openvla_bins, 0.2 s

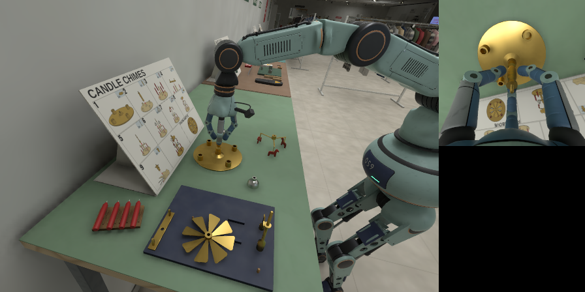R 1 -28 678, -8 83 55, -89 19 -42, 24, tips 0 -20 147, 17 10 147, -17 10 147. Base. Camera 423, 8 -83 -55

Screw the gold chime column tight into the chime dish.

128 128 128 128 128 128 32 128 132 128 125 125 128 132 126 128 128 128 128
